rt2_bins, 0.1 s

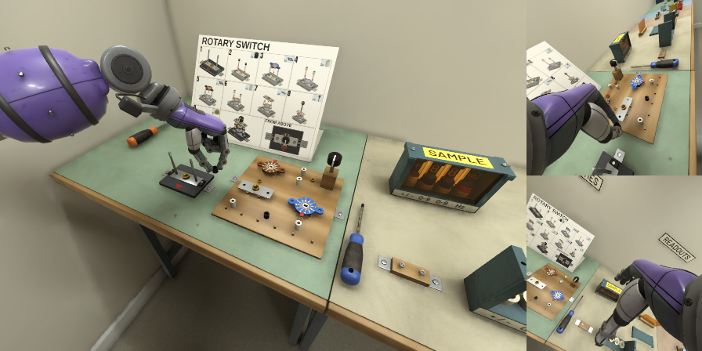R 415 -64 424, 0 0 -100, 100 0 0, 96, tips 15 -12 123, 21 106 124, 4 106 125, -13 107 122. L 473 288 89, -11 -13 -99, -73 69 0, 0, tips 15 -36 124, 16 -58 125, 6 -44 65, -10 -41 57. Base. Head 25 42. Camera 181 35 394, 67 31 -67, 42 -91 0

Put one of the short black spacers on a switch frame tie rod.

0 128 128 128 128 128 128 0 128 128 128 128 128 128 128 128 128 128 128 128 129 151 133 128 128 141 255 128 128 128 128 128 128 128 127 127 128 128 128 128 128 128 128 128
